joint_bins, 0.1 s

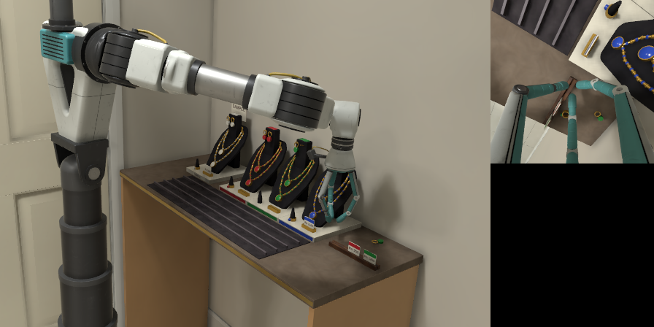R joints 73 63 -90 97 81 -77 42, 546 -415 83, -3 0 -100, 99 -11 -3, 17, tips 0 -15 200, 13 7 200, -13 8 199. Torso joints 496. Base. Camera -651 -1277 722, 66 68 -32, 72 -69 4

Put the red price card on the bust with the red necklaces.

126 131 129 122 130 130 119 25 128 128 128 128 128 128 128 128 128 128 128 128 128
